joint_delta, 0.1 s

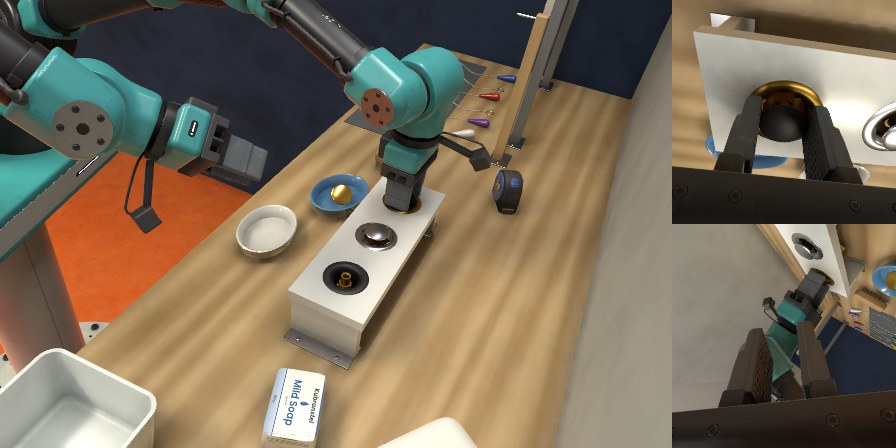R joints 1 20 116 131 16 149, 616 -157 225, 80 37 -47, -60 45 -66, 24. L joints -20 65 51 -20 72 -169, 799 34 97, 0 0 -100, -27 -96 0, 37. Camera 827 -682 612, -14 75 -64, 97 25 8

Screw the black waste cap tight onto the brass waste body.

L500500500500500550510
